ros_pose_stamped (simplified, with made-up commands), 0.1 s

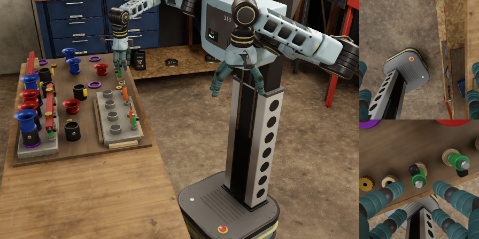R 327 -415 942, -1 0 -100, -69 -73 1, 30, tips 19 -23 131, 19 23 131, -19 23 131, -19 -23 131. L 355 352 1170, 0 0 -100, 87 -50 0, 112, tips 19 66 131, 19 -66 131, -19 -66 131, -19 66 131. Base. Camera 1055 1070 1702, -48 -69 -54, -82 57 1
right_pose: {position: {x: 0.3272, y: -0.4146, z: 0.9420}, orientation: {x: 0.929, y: -0.369, z: -0.003, w: 0.002}}
right_gripper: {position: 0.0302}
right_thumb: {thumb_x: 0.0187, thumb_y: -0.0234, thumb_z: 0.1312}
right_index: {index_x: 0.0186, index_y: 0.0230, index_z: 0.1312}
right_middle: {middle_x: -0.0186, middle_y: 0.0229, middle_z: 0.1313}
right_ring: {ring_x: -0.0186, ring_y: -0.0229, ring_z: 0.1312}
left_pose: {position: {x: 0.3551, y: 0.3522, z: 1.1704}, orientation: {x: 0.866, y: 0.501, z: 0.000, w: 0.001}}
left_gripper: {position: 0.1117}
left_thumb: {thumb_x: 0.0186, thumb_y: 0.0661, thumb_z: 0.1310}
left_index: {index_x: 0.0186, index_y: -0.0661, index_z: 0.1311}
left_middle: {middle_x: -0.0186, middle_y: -0.0661, middle_z: 0.1311}
left_ring: {ring_x: -0.0186, ring_y: 0.0661, ring_z: 0.1310}
base: {forward: 0.0000, left: 0.0000, turn_left: 0.000}

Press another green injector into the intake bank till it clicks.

right_pose: {position: {x: 0.3273, y: -0.4143, z: 0.9215}, orientation: {x: 0.929, y: -0.370, z: -0.002, w: 0.001}}
right_gripper: {position: 0.0191}
right_thumb: {thumb_x: 0.0187, thumb_y: -0.0184, thumb_z: 0.1302}
right_index: {index_x: 0.0186, index_y: 0.0170, index_z: 0.1292}
right_middle: {middle_x: -0.0186, middle_y: 0.0169, middle_z: 0.1293}
right_ring: {ring_x: -0.0186, ring_y: -0.0169, ring_z: 0.1292}
left_pose: {position: {x: 0.3551, y: 0.3521, z: 1.1704}, orientation: {x: 0.866, y: 0.501, z: 0.000, w: 0.001}}
base: {forward: -0.0001, left: 0.0000, turn_left: 0.000}
